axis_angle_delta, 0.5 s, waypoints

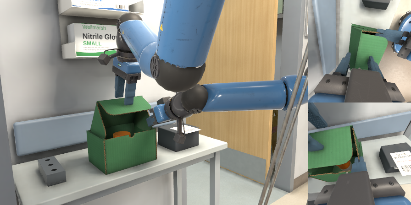R 522 -47 134, 89 -12 -44, -13 -99 1, 2. L 572 25 220, 27 -4 -96, -95 14 -27, 54. Base. Camera -74 509 333, 71 -68 -16, -69 -72 -3

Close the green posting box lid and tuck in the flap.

right position: 0.0 0.0 0.0; rotation: -0.84 -0.06 0.55 0.2; gripper: 2.0
left position: 1.2 -0.2 -3.0; rotation: 0.12 0.99 -0.01 7.5; gripper: 5.1
base: 0.0 0.0 0.0
